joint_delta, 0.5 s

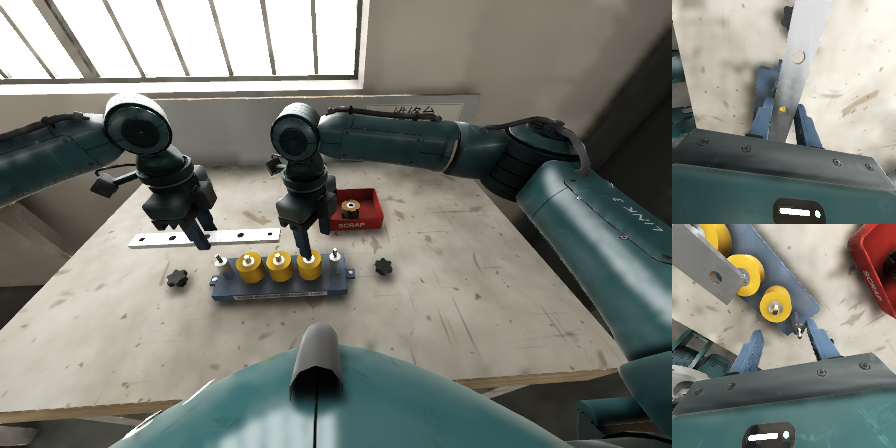R joints 91 11 -86 93 94 -98 -155, 405 17 130, -5 -5 -100, 85 -53 -1, 60. L joints 89 54 -79 113 93 -99 -31, 414 225 145, -1 0 -100, 100 0 -1, 30. Torso joints 381. Base. Head -3 45. Camera 111 -5 462, 71 -4 -70, -6 -100 0

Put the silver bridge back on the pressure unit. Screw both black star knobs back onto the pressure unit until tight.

R475738517672478521456500 L498316484478489513661470 T499 B500500500
